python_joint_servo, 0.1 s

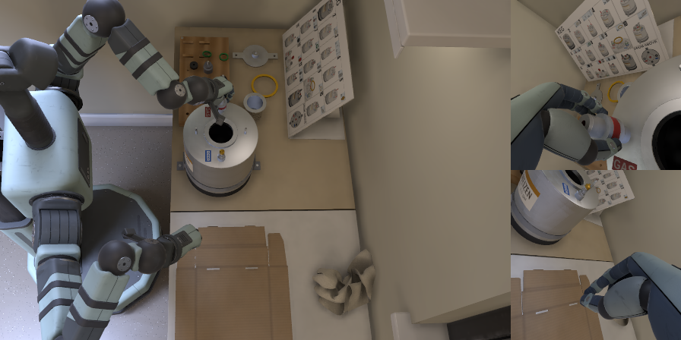R joints 159 78 67 133 78 -26 -60, 360 -265 1047, 0 0 -100, 83 56 0, 0, tips 13 37 104, 14 46 105, 5 37 57, -8 35 50. L joints 151 0 43 103 67 -24 34, 496 133 1025, -1 4 -100, -73 -68 -2, 26, tips 14 -17 104, 20 -56 105, 6 -56 105, -8 -36 47. Torso joints 655. Base. Camera 372 -599 2264, 14 38 -91, 99 -14 9
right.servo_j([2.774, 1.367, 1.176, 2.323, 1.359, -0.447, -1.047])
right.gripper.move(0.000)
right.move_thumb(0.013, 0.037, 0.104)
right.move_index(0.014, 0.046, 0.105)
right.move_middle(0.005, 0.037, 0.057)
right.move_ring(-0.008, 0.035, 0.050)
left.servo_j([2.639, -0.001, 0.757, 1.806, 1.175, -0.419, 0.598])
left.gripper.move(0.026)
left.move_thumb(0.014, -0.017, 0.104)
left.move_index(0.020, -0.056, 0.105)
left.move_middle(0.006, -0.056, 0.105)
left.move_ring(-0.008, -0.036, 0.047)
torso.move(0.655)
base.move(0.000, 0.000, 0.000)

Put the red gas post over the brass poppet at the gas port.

right.move_thumb(0.013, 0.039, 0.103)
right.move_index(0.014, 0.044, 0.104)
left.servo_j([2.630, -0.002, 0.755, 1.810, 1.171, -0.409, 0.608])
left.gripper.move(0.012)
left.move_thumb(0.015, -0.032, 0.101)
left.move_index(0.019, -0.049, 0.103)
left.move_middle(0.005, -0.049, 0.103)
